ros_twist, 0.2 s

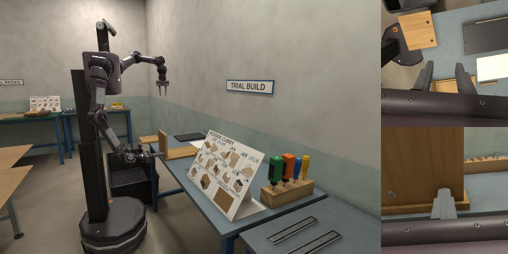R 407 -191 40, 97 25 1, 25 -97 0, 0. L 446 287 419, 0 0 -100, 100 0 0, 36. Base. Camera 402 -1482 556, 16 96 -24, 99 -16 0

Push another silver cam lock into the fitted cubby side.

right_twist: {linear: {x: 0.010, y: 0.002, z: 0.002}, angular: {x: 0.00, y: 0.00, z: 0.00}}
right_gripper: {position: 0.000}
left_twist: {linear: {x: 0.000, y: 0.000, z: 0.000}, angular: {x: 0.00, y: 0.00, z: 0.00}}
left_gripper: {position: 0.036}
cmd_vel: {linear: {x: 0.000, y: 0.000}, angular: {z: 0.00}}
